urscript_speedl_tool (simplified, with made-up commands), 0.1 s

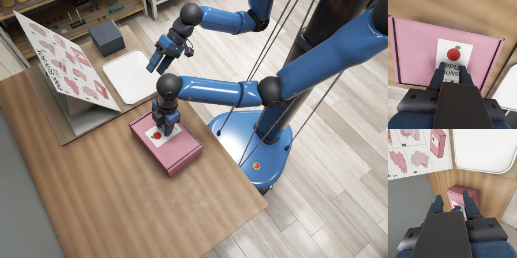R -121 787 640, -56 67 -48, 51 74 43, 49. L -87 877 447, -13 98 -11, -64 0 77, 36. Base. Camera 1866, 2 89 45, 100 -2 0

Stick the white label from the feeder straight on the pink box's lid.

right: speedl(in_tool([0.010, -0.004, -0.002, 0.00, 0.00, 0.00]), a=5)
right: rq_move(91)
left: speedl(in_tool([-0.116, -0.001, -0.015, 0.00, 0.00, 0.00]), a=5)
left: rq_move(157)
set_base([0.000, 0.000, 0.00])
